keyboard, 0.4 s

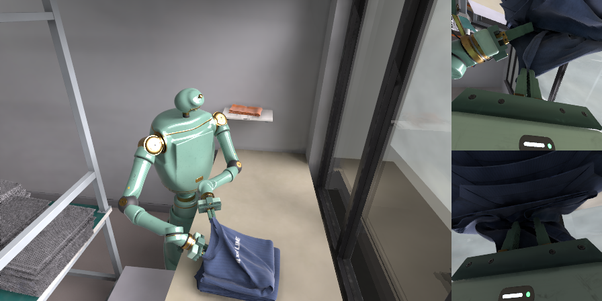R -47 983 844, 82 57 -5, 6 0 100, 30. L -53 881 950, 24 24 -94, 97 0 24, 3. Base. Camera 1877, 0 47 88, 100 -1 0

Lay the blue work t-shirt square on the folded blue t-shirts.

R> a43 r16 w1 L> z2
